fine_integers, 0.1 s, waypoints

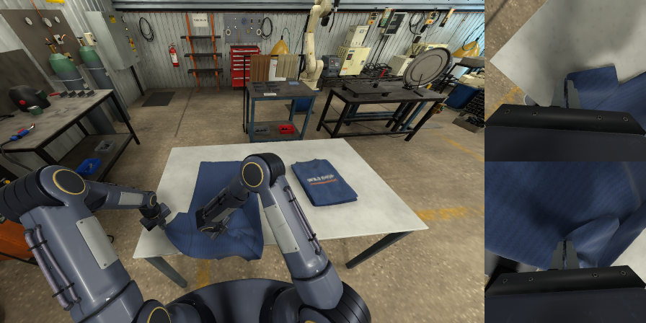R 409 43 845, 25 -24 -94, 66 -67 34, 4. L 447 332 853, 0 0 -100, 74 -68 0, 4. Base. Camera 56 -7 1607, 73 -8 -68, -10 -99 0
40922,4292,84469,26022,10785,1983,376,44676,33162,85255,-28752,-12657,-24,416,0,0,0

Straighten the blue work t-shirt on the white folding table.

41146,4656,84210,26163,10633,1873,587,44618,33184,85268,-28812,-12459,-64,531,-24,-4,-1
